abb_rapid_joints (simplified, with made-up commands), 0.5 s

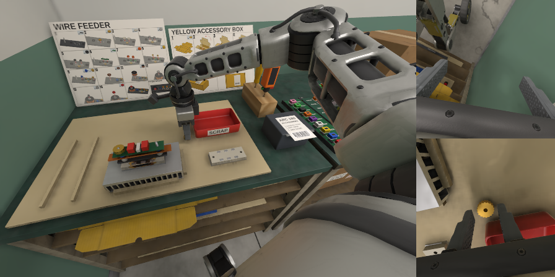R joints 103 35 -116 89 -79 72 -23, 494 -180 42, 0 0 -100, 95 -30 0, 36. L joints 132 -2 47 142 33 79 29, 20 375 246, 0 0 -100, 0 100 0, 110. Torso joints 282. Base. Head -30 45. Camera 110 -41 408, 61 -36 -70, -51 -86 0
T_ROB_R: MoveAbsJ [103.1,34.9,-115.8,88.9,-78.6,72.0,-22.8], v10, fine, tool0;
T_ROB_R: g_MoveTo 35.7;
T_ROB_L: MoveAbsJ [131.5,-2.0,46.8,141.8,32.7,78.9,29.1], v10, fine, tool0;
T_ROB_L: g_MoveTo 110.0;
Set_torso [282.3];
Set_base [0.0,0.0,0.0];
Set_head [-30.4,44.7];

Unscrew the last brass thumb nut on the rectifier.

T_ROB_R: MoveAbsJ [113.2,31.9,-111.4,88.0,-70.0,82.8,-17.8], v300, fine, tool0;
T_ROB_R: g_MoveTo 32.7;
T_ROB_L: MoveAbsJ [131.5,-2.0,46.9,141.8,32.8,78.9,29.1], v10, fine, tool0;
